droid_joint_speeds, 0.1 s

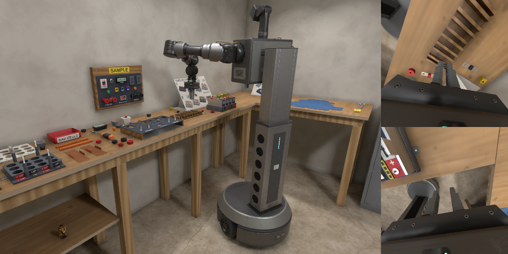R joints 106 38 -118 109 -69 6 -44, 501 -290 1033, 0 0 -100, 38 -92 0, 27. L joints 99 46 -114 120 -72 -3 115, 442 312 995, 0 0 -100, 73 68 0, 9. Torso joints 839. Base. Camera -1140 1154 1321, 84 -44 -30, -46 -89 0

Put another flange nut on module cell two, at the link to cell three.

[0.03, 0.00, 0.01, 0.02, -0.02, 0.02, 0.02, 0.76, 0.06, -0.71, 0.07, 0.11, 0.05, 0.08, 0.97, 1.00, -0.012, 0.000, 0.000, 0.00]
